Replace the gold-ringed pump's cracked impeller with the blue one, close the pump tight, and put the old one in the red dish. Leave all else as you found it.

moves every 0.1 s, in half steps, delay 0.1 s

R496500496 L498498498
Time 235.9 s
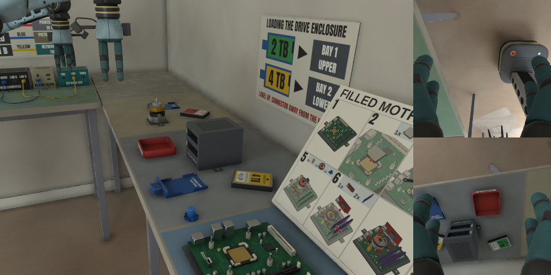C522 R440543475500600500476500597111t519434631i519566631m481566631r481434631e386507424 L372557568500600500524500403112t519566631i519434631m481434631r481566631e299525574

B502498500
B508493500
B515485500
B523478500
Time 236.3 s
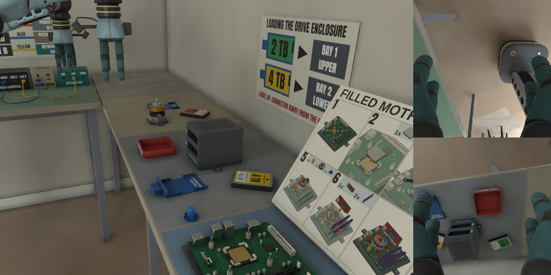C522 R442543474500600500476500597111t519434631i519566631m481566631r481434631e387507423 L374557567500600500524499403112t519566631i519434631m481434631r481566631e301525573

B530472500
B536466500
B540461501
B544458501
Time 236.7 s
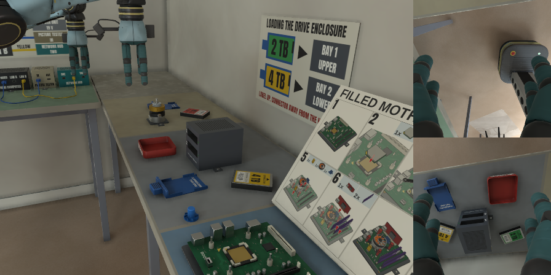C522 R457543466500600500476500597111t519434631i519566631m481566631r481434631e402507415 L389557559500600500524500403112t519566631i519434631m481434631r481566631e316525564

B546456501
B548455500
B548454500
B547456500
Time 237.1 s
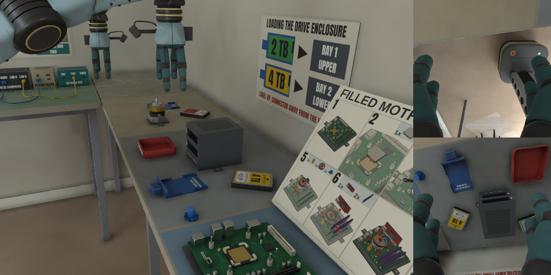C522 R484543450500600500476500597111t519434631i519566631m481566631r481434631e427507401 L416557543500600500524500403112t519566631i519434631m481434631r481566631e340525551

B544458501
B540462501
B535466500
B530472500
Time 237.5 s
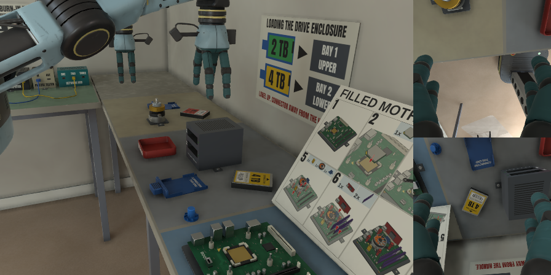C522 R507544438500600500476500597111t519434631i519566631m481566631r481434631e450507388 L438557530500600500525500403112t519566631i519434631m481434631r481566631e363525537

B523478500
B516485500
B508492500
hold
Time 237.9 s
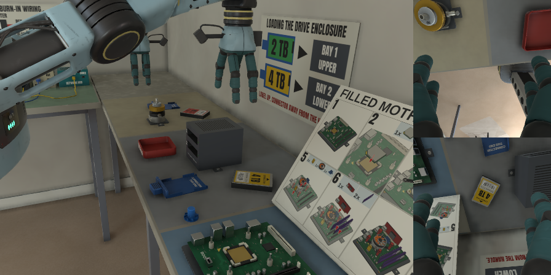C522 R518543431500600500476500597111t519434631i519566631m481566631r481434631e463506381 L450557524500600500524500403112t519566631i519434631m481434631r481566631e375525530

hold
hold
hold
hold
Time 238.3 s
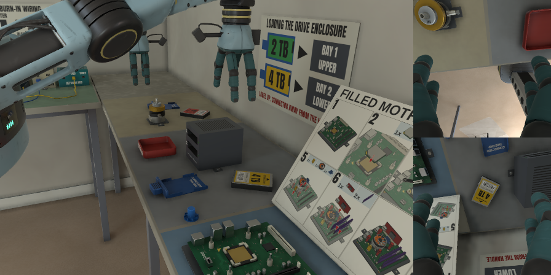C522 R517543432500600500476500597111t519434631i519566631m481566631r481434631e463507380 L449557524500600500525500403112t519566631i519434631m481434631r481566631e376525530

hold
hold
hold
hold
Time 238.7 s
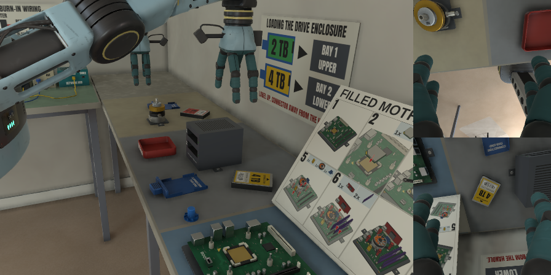C522 R518543432500600500476500597111t519434631i519566631m481566631r481434631e464507380 L449557524500600500525500403112t519566631i519434631m481434631r481566631e376525530

hold
hold
R493500461 L501498508500510500500t500488500i500512500m500512500r500488500
R487498429 L503498520500520500500
R483498399 L506498528500530500500t500489500i500511500m500511500r500489500
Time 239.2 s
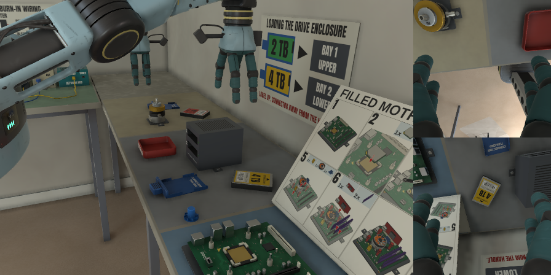C522 R518544431500600499476501597111t519434631i519566631m481566631r481434631e464505378 L449557525500600500523500403112t519564631i519436631m481436631r481564631e376525530

R478498382 L508498533502534500500t500489499i500510499m500510499r500490499
R476498374 L510498537502536500500t500489500i500511500m500511500r500489500
R477498372 L509500541500538500500t500489500i500511500m500511500r500489500
R477498370 L509502543500538498500t500495500i500511500m500511500r500489500
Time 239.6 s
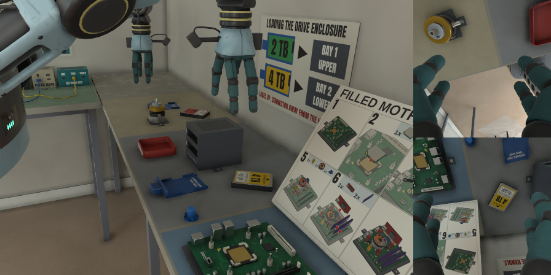C522 R515543412501600500476500597111t519434631i519566631m481566631r481434631e466494353 L451557530500600500504500400081t519548631i519450631m481450631r481550631e378524530

R479498370 L511504545500538498500t500495500i500504500m500504500r500496500
R479500368e469496392 L511506547502538498500t500496500i500504500m500504500r500496500
R481500370e471510394 L511506547502538500500t500495500i500506500m500506500r500494500
R481500370e471526394 L511512545502538500500t500487499i500520498m500520498r500480498
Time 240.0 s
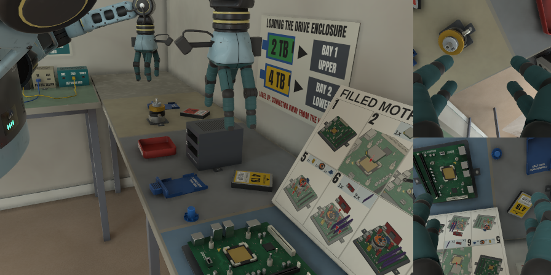C522 R512543390501600500476500597111t519434631i519566631m481566631r481434631e461492331 L453558539500600499481499402066t519541631i519459631m481459631r481542631e380523529

R481498368 L509522539502536500500t500496500i500506500m500506500r500494500
R481498368 L508530535502536498500t500503500i500497500m500497500r500503500
R479498368 L508534533502538498500
R479500370 L506536528502538498500i500493500m500493500
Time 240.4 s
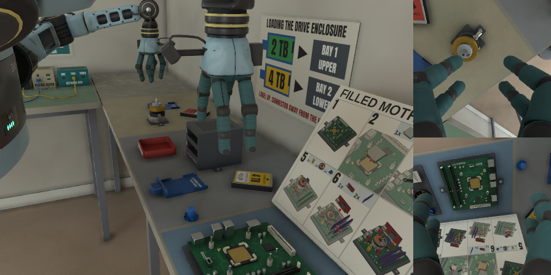C522 R509543371500600501475499597111t519434631i519566631m481566631r481434631e455497312 L455561546499600499462499407047t519533631i519470631m481470631r481530631e382523529

R481500370e461558421 L506536524500538500500
R482500377 L505534520500538500500
R484500387 L503534514500538500500
R488500413 L501534510502538498500
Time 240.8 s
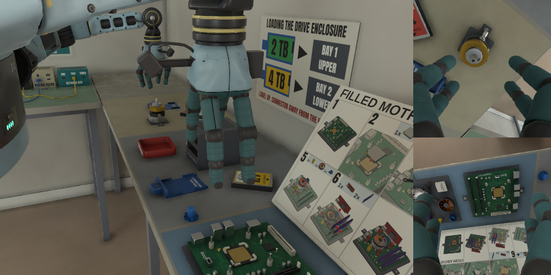C522 R505543346500600501475499597111t519434631i519566631m481566631r481434631e448506297 L456568551499600499440499420061t519539631i519462631m481462631r481538631e384523529

R491500449 L499536508502536498500
L500528506500530498500
L500518504500518500500e506514502
Le502506500
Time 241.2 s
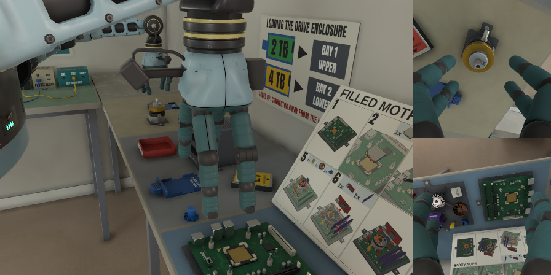C522 R504543335500600501475499597111t519434631i519566631m481566631r481434631e444511292 L457574553500600500425500434062t519539631i519461631m481461631r481538631e384525530

hold
hold
hold
hold
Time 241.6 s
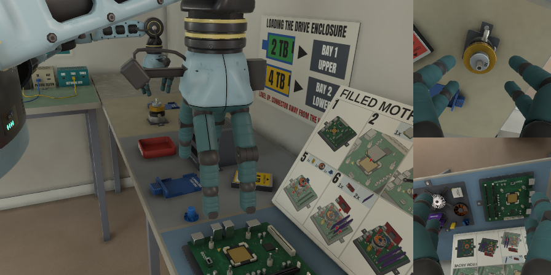C522 R504543335500600500476500597111t519434631i519566631m481566631r481434631e444511292 L457575553500600500422500438062t519539631i519461631m481461631r481538631e384526530

hold
R498498498 L496498498
R496498498
hold
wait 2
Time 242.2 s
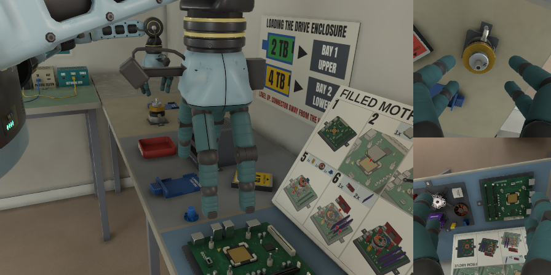C522 R503543335500600500476500597111t519434631i519566631m481566631r481434631e444511292 L457575553500600500422500438062t519539631i519461631m481461631r481538631e384526530

L500514506500498500500
L501534512500496500500
L501554510500494500500
L500566506500494500500
L498564500500492498500
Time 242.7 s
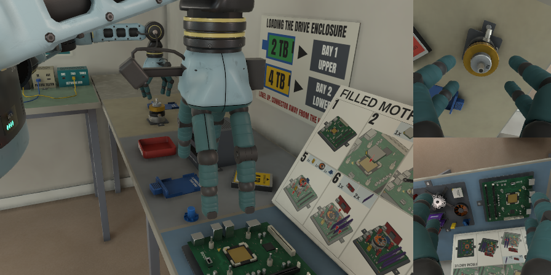C522 R503543335500600500476500597111t519434631i519566631m481566631r481434631e444511292 L457580554499600500423499436062t519539631i519461631m481461631r481538631e385526530

L498552498
L498532498500496498500
hold
L498504500500498500500
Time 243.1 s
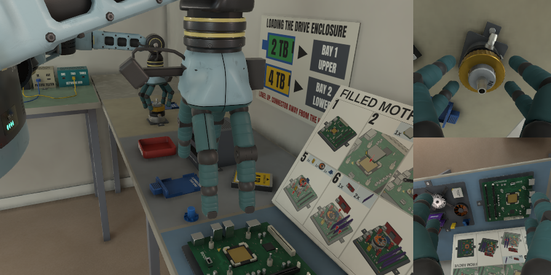C522 R503543335500600500476500597111t519434631i519566631m481566631r481434631e444511292 L457590555500600500425500434062t519539631i519461631m481461631r481538631e385528530

hold
hold
hold
L498498498500490500500t500488500i500512500m500512500r500488500
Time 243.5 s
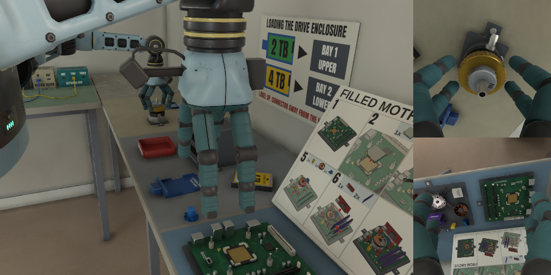C522 R503543335500600500476500597111t519434631i519566631m481566631r481434631e444511292 L457591555500600500426500433062t519539631i519461631m481461631r481538631e385529530

L498498498500476500500
L498498498500438500500t500488500i500512500m500512500r500489500
L498498500500402500500t500494499i500511498m500511498r500489498
L498498500502376500500t500484495i500526491m500527491r500473491
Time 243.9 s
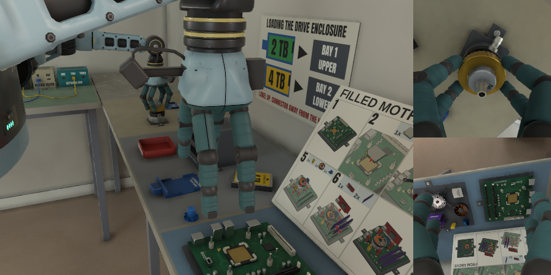C522 R503543335500600500476500597111t519434631i519566631m481566631r481434631e444511292 L457591555500600499443499418044t519529631i519470631m481469632r481531632e385529530

L498498500502366500500t500474489i500541481m500542480r500459480
L498498498500362500500t500472489i500542480m500543479r500457479
L498496498500362500500t499474490i500541480
L498496498500362500500
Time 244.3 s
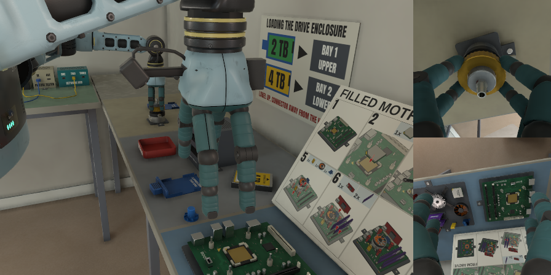C522 R504543335500600500476500597111t519434631i519566631m481566631r481434631e444511292 L457591555500600500519500402039t520527630i519472631m481471631r481528631e385529530

L498496498500362500500
L498496498502362500500
L498496498502362500500
L498496498500362500500e500494498
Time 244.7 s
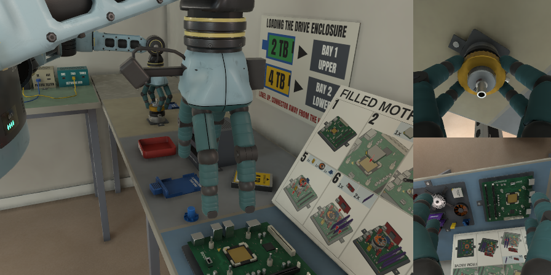C522 R504543335500600500476500597111t519434631i519566631m481566631r481434631e444511292 L457591555499600500585500448039t519527630i519472631m481471631r481528631e385530530

L498496498500362498500
L498496498500362500500
L498496496500364500500
L498496496500364500500
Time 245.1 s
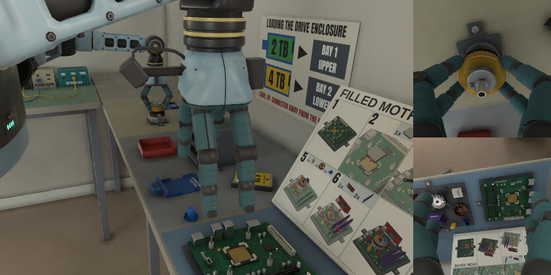C522 R503543335500600500476500597111t519434631i519566631m481566631r481434631e444511292 L457591555500600500598500517039t519527630i519472631m481471631r481528631e385529530

L498496496502362500500
L498496496500362500500
L498496496500362500500e504492498
L498496496500362500500
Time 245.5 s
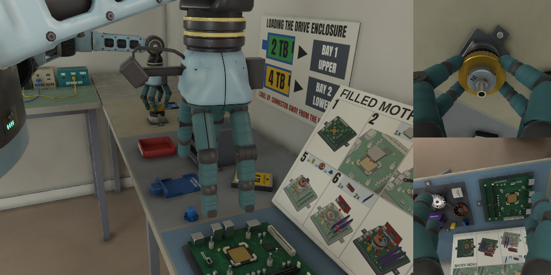C522 R503543335500600500476500597111t519434631i519566631m481566631r481434631e444511292 L457590555500600500554500584039t519527630i519472631m481471631r481528631e384530530

L498496496500362500500
L500496496500362502500
L500496498500362502500
L500496498500364500500
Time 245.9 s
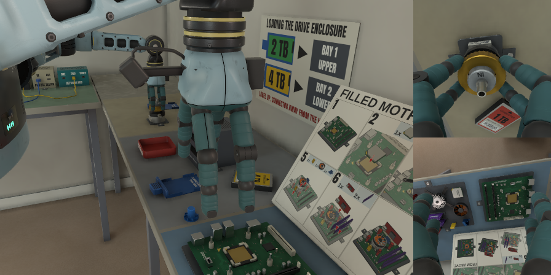C522 R503543335500600500476500597111t519434631i519566631m481566631r481434631e444511292 L457590555500600500464500593039t519527630i519472631m481471631r481528631e384529530

L500496498500370500500
L500496498500408500500
L500496498500452500500
hold
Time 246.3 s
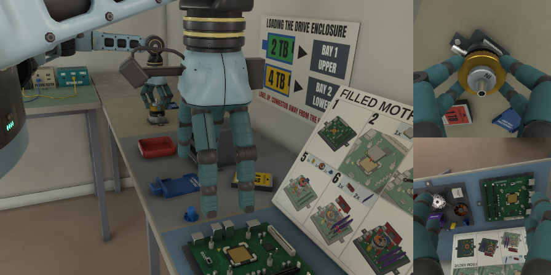C522 R503543335500600500476500597111t519434631i519566631m481566631r481434631e444511292 L457590555500600500413500550039t519527630i519472631m481471631r481528631e385529530

hold
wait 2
L500496498500504500500t499487496i500523493m500523493r500477493
L500496498500508500500t500501500i500501500m500501500r500501500
L500496498500512500500t500502500i500498500m500498500r500502500
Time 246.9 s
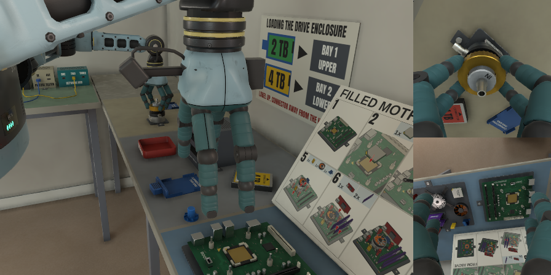C522 R503543335500600500476500597111t519434631i519566631m481566631r481434631e444511292 L457590555500600500412500547040t519527630i519471631m481471631r481528631e384530530

L498496498500522500500t500503500i500496500m500496500r500503500
L498498498500556500500t500503500i500496500m500496500r500502500e504490498
L498498498500594500500t500502500
L498498500500618500500m500498500r500501500
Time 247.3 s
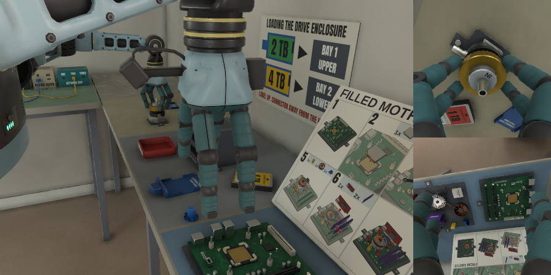C522 R503543335500600500476500597111t519434631i519566631m481566631r481434631e444511292 L457590555500600500420500560047t519532630i519468631m481468631r481533631e385529530

L498498500500628500500m500499500
L498498498500630500500
L498498498500632500500
L498498498500632498500t500501500i500499500r500501500
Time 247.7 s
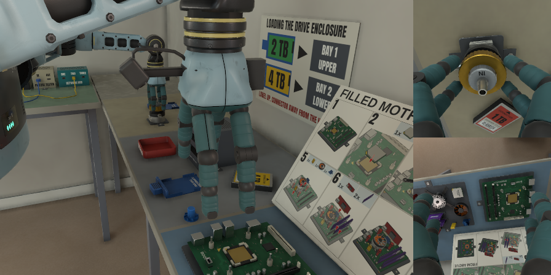C522 R504543335500600500476500597111t519434631i519566631m481566631r481434631e444511292 L457590555500600500471500596050t519533630i519467631m481466631r481534631e385529530

L498500500500632498500
L498498500500630498500
L498500500502630500500e506496500
L498498498502630500500t499501501
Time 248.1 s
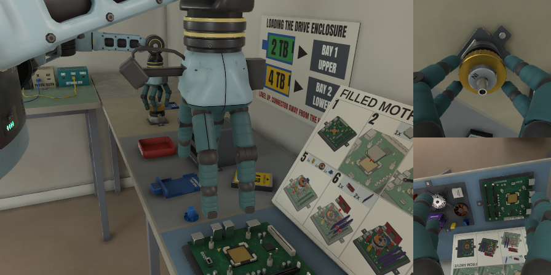C522 R503543335500600500476500597111t519434631i519566631m481566631r481434631e444511292 L457590555500600499556500583051t519533630i519466631m481466631r481534631e384530530

L498498498500632500500
L498498498500632500500
L498498500500632500500
L498500500500630500500
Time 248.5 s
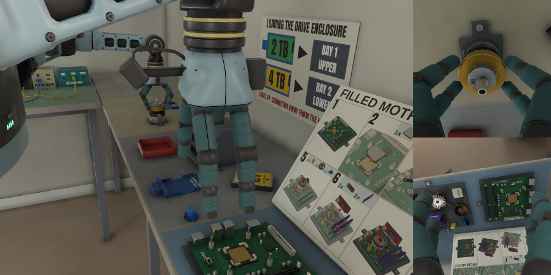C522 R503543335500600500476500597111t519434631i519566631m481566631r481434631e444511292 L457590555500600500596500528052t519534631i519466631m481466631r481534631e385529530

L498498500500630500500e500496498
L498498498500630500500
R498498498 L498498498500632498500
L498498498498632498500
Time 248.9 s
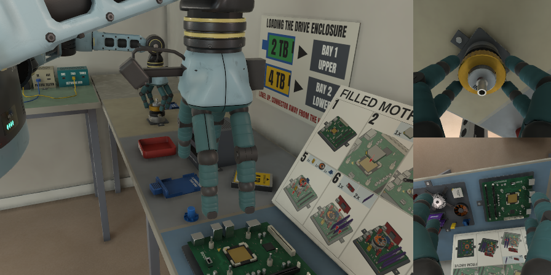C522 R503543335500600500476500597111t519434631i519566631m481566631r481434631e444511292 L457590555499600500582501443052t518534631i519466631m481466631r481534631e385529530

L498498500498632500500
L498500500500630500500
L498500498500630500500
L498498498500630500500e502494498
